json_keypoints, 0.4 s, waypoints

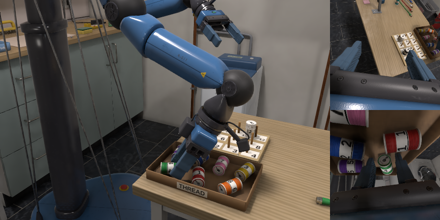R 373 -460 825, -50 -1 -87, 2 -100 0, 42. L 511 -44 1037, 54 -64 -54, -75 -66 3, 94. Base. Camera 398 -1051 1226, -9 91 -40, 100 9 0
{"right": {"points": [433.2, -458.6, 928.9, 372.5, -428.8, 825.0, 373.9, -490.9, 824.9]}, "left": {"points": [445.6, 33.0, 1101.6, 467.6, -81.8, 1038.5, 553.5, -7.0, 1035.2]}, "base": [0.0, 0.0, 0.000]}

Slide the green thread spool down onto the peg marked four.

{"right": {"points": [433.0, -458.6, 928.3, 373.0, -449.6, 824.3, 373.4, -469.9, 824.2]}, "left": {"points": [445.5, 33.0, 1101.6, 467.5, -81.8, 1038.5, 553.4, -6.9, 1035.3]}}
